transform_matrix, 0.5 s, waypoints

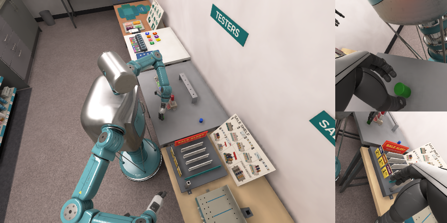R 280 -484 188, 0 0 -100, 51 86 0, 96, tips 15 -12 123, 24 105 124, 4 106 125. L 267 150 49, 0 0 -100, 16 99 0, 45, tips 15 -17 124, 24 -76 125, 6 -77 125. Base. Camera 355 -535 1114, -4 56 -83, 100 4 -2
right matrix: -0.863 0.505 0.000 0.280 0.505 0.863 -0.001 -0.484 -0.001 -0.001 -1.000 0.188; gripper: 0.096; thumb: 0.015 -0.012 0.123; index: 0.024 0.105 0.124; middle: 0.004 0.106 0.125
left matrix: -0.987 0.162 -0.002 0.267 0.162 0.987 0.004 0.150 0.003 0.003 -1.000 0.049; gripper: 0.045; thumb: 0.015 -0.017 0.124; index: 0.024 -0.076 0.125; middle: 0.006 -0.077 0.125
base: 0.000 0.000 0.000

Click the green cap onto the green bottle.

right matrix: -0.862 0.506 0.000 0.280 0.506 0.862 0.000 -0.484 0.000 0.000 -1.000 0.188; index: 0.023 0.106 0.124
left matrix: -0.987 0.162 -0.002 0.266 0.162 0.987 0.003 0.150 0.003 0.003 -1.000 0.026; gripper: 0.029; thumb: 0.015 -0.024 0.124; index: 0.024 -0.067 0.125; middle: 0.006 -0.067 0.125
